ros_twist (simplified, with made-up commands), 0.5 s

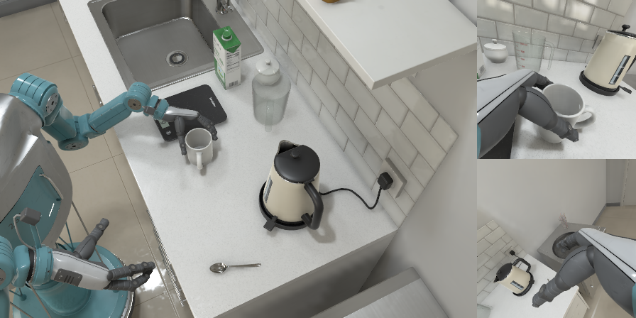R 516 -99 1358, 23 83 -50, 91 -37 -20, 96, tips 15 -12 123, 21 106 124, 4 106 125. L 436 393 979, 61 -51 -61, -64 -77 0, 89, tips 15 4 125, 21 -99 126, 4 -100 125. Camera 825 -370 2197, -18 52 -84, 94 33 0

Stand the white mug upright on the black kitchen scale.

right_twist: {linear: {x: 0.000, y: 0.000, z: 0.000}, angular: {x: 0.00, y: 0.00, z: 0.00}}
right_gripper: {position: 0.096}
right_thumb: {thumb_x: 0.000, thumb_y: 0.000, thumb_z: 0.000}
right_index: {index_x: 0.000, index_y: 0.000, index_z: 0.000}
right_middle: {middle_x: 0.000, middle_y: 0.000, middle_z: 0.000}
left_twist: {linear: {x: 0.000, y: -0.002, z: -0.002}, angular: {x: 0.00, y: 0.00, z: 0.00}}
left_gripper: {position: 0.075}
left_thumb: {thumb_x: 0.000, thumb_y: -0.019, thumb_z: -0.001}
left_index: {index_x: 0.000, index_y: 0.020, index_z: 0.000}
left_middle: {middle_x: -0.001, middle_y: 0.022, middle_z: 0.000}
